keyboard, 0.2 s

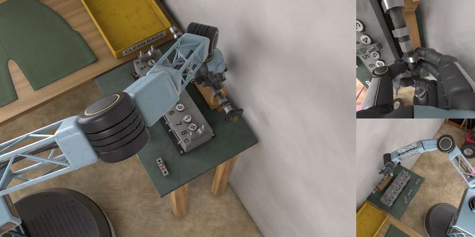R 95 1255 689, 14 99 7, 96 -16 24, 15, tips 0 -25 177, 30 6 173, 0 13 174, -30 -23 136. Base. Camera 2252, -1 92 39, 100 1 0

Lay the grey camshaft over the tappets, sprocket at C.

> a23 r2 s13 k3 j6 x15 thumb 0 5 -3
